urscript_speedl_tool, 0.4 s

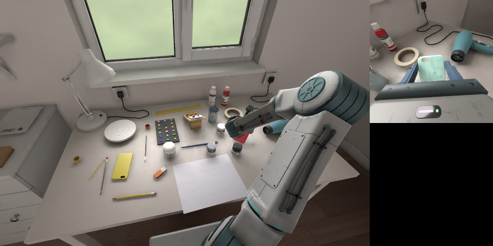R 325 576 639, 53 48 70, 80 0 -60, 69. Base. Head -11 42. Camera 1421, 0 67 74, 100 0 0

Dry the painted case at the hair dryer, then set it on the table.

speedl(in_tool([0.006, -0.001, -0.007, 0.00, 0.00, 0.00]), a=5)
rq_move(104)
set_base([0.000, 0.000, 0.000])
set_head([0.00, 0.00])
